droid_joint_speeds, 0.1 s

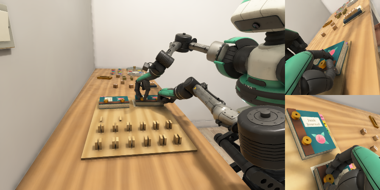R joints 124 51 -112 118 63 -93 115, 528 -221 53, 1 1 -100, 66 -75 0, 13, tips 15 32 124, 23 61 125, 6 60 124, -10 43 55, -22 42 51. L joints 85 22 -89 116 33 -45 46, 422 -181 16, 16 -32 -93, -44 82 -36, 0, tips 33 -78 95, 28 -110 121, 5 -40 64, -10 -37 58, -22 -38 54. Torso joints 148. Base. Camera 626 559 330, -12 -94 -32, -99 11 3

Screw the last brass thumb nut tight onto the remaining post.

[-0.04, -0.39, -0.01, -0.47, 0.55, -0.45, 1.02, 1.00, 0.000, 0.000, 0.000, 0.000, 0.000, 0.000, 0.000, 0.000, 0.000, 0.000, 0.000, 0.000, 0.000, 0.000, 0.000, -0.01, 0.00, 0.00, 0.00, -0.01, -0.01, 0.01, 1.00, 0.000, 0.000, 0.000, 0.000, 0.000, 0.000, 0.000, 0.000, 0.000, 0.000, 0.000, 0.000, 0.000, 0.000, 0.000, 0.002, 0.000, 0.000, 0.00]
